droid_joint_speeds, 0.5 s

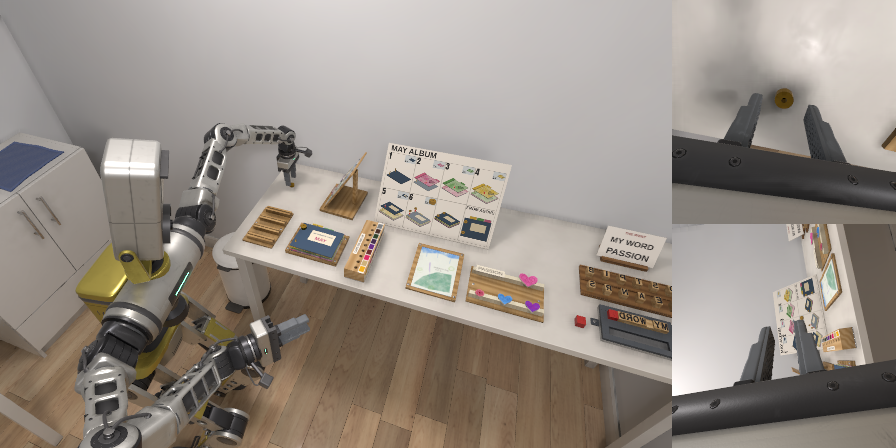R joints 129 43 -138 142 -21 -51 -147, 432 -40 231, 76 65 -7, 3 -13 -99, 23. L joints 18 111 -65 61 -46 64 -62, 176 730 37, 0 0 -100, -14 -99 0, 46. Torso joints 317. Base. Camera 616 -530 1079, -14 70 -70, 98 18 -2

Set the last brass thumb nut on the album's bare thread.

[0.00, 0.00, 0.00, 0.00, 0.00, 0.00, 0.00, 0.79, -0.01, -0.08, -0.04, -0.02, 0.00, -0.08, 0.00, 0.58, 0.000, 0.000, 0.000, 0.000]
